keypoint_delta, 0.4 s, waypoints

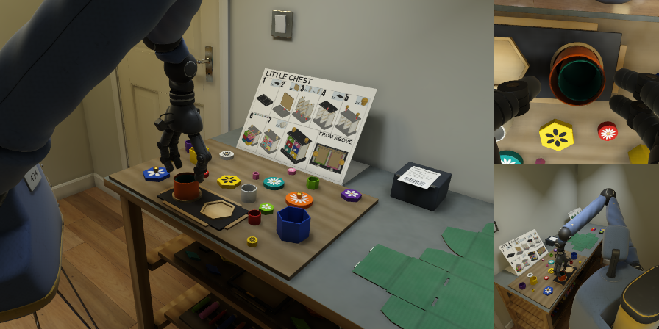R -152 446 919, 0 100 1, -76 -1 65, 75, tips 0 -49 177, 15 48 178, -15 48 178. Base. Camera 545, 1 42 91, 100 -2 0

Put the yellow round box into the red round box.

R500494501486501512513501489t500512500i500488500m500488500 B500500500
